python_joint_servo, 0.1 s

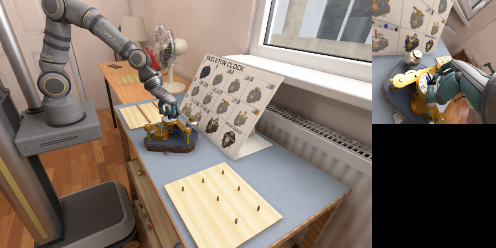R joints -1 14 -43 115 -13 21 36, 396 -310 101, 0 0 -100, 45 -89 0, 9, tips 15 23 90, 16 54 91, 5 36 59. Torso joints 450. Base. Camera 157 -876 428, 41 76 -50, 88 -47 1
arm.servo_j([-0.021, 0.252, -0.757, 2.000, -0.236, 0.373, 0.624])
arm.gripper.move(0.009)
arm.move_thumb(0.015, 0.023, 0.090)
arm.move_index(0.016, 0.054, 0.091)
arm.move_middle(0.005, 0.036, 0.059)
torso.move(0.450)
base.move(0.000, 0.000, 0.000)

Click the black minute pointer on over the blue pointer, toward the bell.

arm.gripper.move(0.010)
arm.move_thumb(0.015, 0.023, 0.091)
arm.move_index(0.015, 0.055, 0.091)
arm.move_middle(0.005, 0.036, 0.061)
